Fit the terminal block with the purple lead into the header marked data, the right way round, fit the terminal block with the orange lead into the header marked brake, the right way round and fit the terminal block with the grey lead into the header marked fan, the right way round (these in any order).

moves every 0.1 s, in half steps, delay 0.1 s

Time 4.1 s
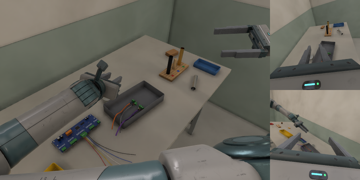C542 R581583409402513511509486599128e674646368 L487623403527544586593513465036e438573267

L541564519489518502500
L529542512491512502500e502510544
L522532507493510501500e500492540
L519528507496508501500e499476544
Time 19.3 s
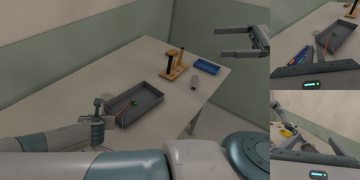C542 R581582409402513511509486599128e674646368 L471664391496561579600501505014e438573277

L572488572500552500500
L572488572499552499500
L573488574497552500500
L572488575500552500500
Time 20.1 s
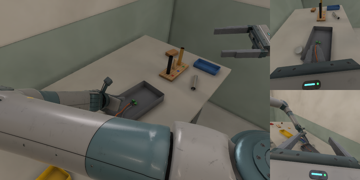C542 R581583409402513511509486599128e674646367 L492663414539562568587500450014e441567305

L559570555500542500500
L548582543500536500500
L536574529500526500500
L526556517500518500500
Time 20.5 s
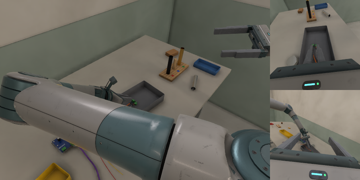C542 R581583409402513511509487599128e674646367 L501674423554562557573500431014e448573322

L515532508
hold
hold
L503500500
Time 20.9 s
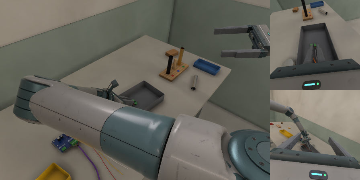C542 R581582409402513511509486599128e674646367 L503680425557562553569500427014e452580327

hold
hold
hold
L506508500
L510518505499500501500
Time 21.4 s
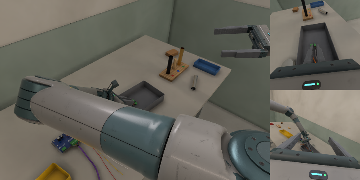C542 R581583409402513511509487599128e674646367 L503680425557562554569500427014e452580327

L512528508
L514532509
L512532508
L514528506
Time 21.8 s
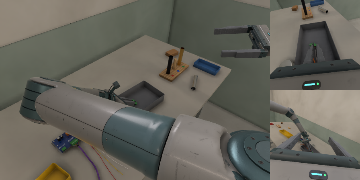C542 R581583409402513511509487599128e674646367 L504684427557563553569500427014e454583329

L510520505
L508512503
L503506503
hold
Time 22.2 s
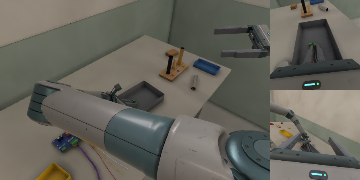C542 R581583409402513511509486599128e674646367 L506688428557563553569500427014e456586331

hold
hold
L501496499500500500486
hold
